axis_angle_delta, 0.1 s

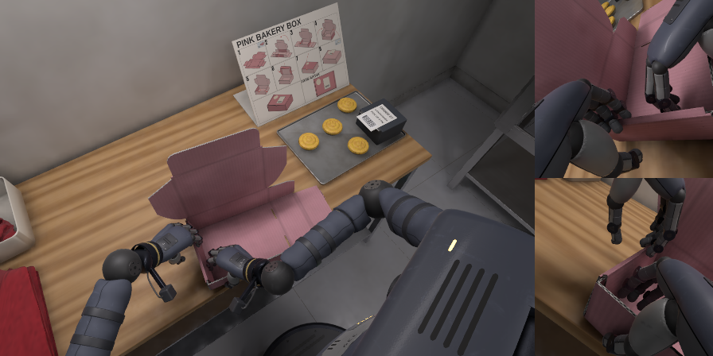R 423 120 835, 15 32 -94, 95 21 23, 47, tips 15 15 125, 20 75 125, 4 79 125, -13 73 122, -28 75 109. L 505 161 886, 11 -11 -99, -31 94 -14, 32, tips 15 -22 125, 22 -75 126, 4 -64 123, -13 -72 122, -28 -74 109. Base. Camera 132 154 1728, 45 -29 -84, -54 -84 0

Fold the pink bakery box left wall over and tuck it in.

right position: 0.1 0.1 0.0; rotation: -0.12 -0.80 0.59 0.1; gripper: 4.7; thumb: 0.0 0.2 0.0; index: 0.0 0.3 0.0; middle: 0.0 -0.1 0.0; ring: 0.0 0.0 0.0; little: 0.0 0.0 0.0
left position: 0.1 0.1 0.0; gripper: 3.5; thumb: 0.0 0.0 0.0; index: -0.2 1.3 -0.2; middle: 0.1 -2.0 0.5; ring: 0.0 0.0 0.0; little: 0.0 0.0 0.0
base: 0.0 0.0 0.0
